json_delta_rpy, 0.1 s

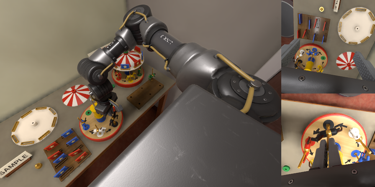R 434 -165 178, 0 0 -100, -37 93 0, 5. L 600 200 422, 0 0 -100, 100 -3 0, 110. Base. Camera 103 -53 763, 43 -43 -80, -71 -71 0

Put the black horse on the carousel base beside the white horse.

{"right": {"position": {"x": -0.5, "y": 0.6, "z": -0.9}, "rotation": {"roll": 0.1, "pitch": 0.0, "yaw": -0.5}, "grip": 0.00}}
